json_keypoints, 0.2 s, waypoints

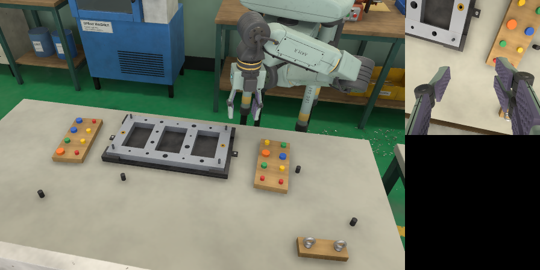R 618 24 262, 0 -1 -100, -55 84 -1, 59. Base. Camera 1320 262 806, -67 -35 -66, -47 88 1
{"arm": {"points": [618.5, 25.6, 381.7, 639.5, -8.6, 262.0, 596.5, 57.2, 261.5]}, "base": [0.0, 0.0, 0.000]}

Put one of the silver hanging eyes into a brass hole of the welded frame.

{"arm": {"points": [638.4, 75.9, 373.8, 655.0, 58.6, 253.8, 622.1, 93.9, 253.9]}, "base": [-0.1, -0.1, 0.000]}
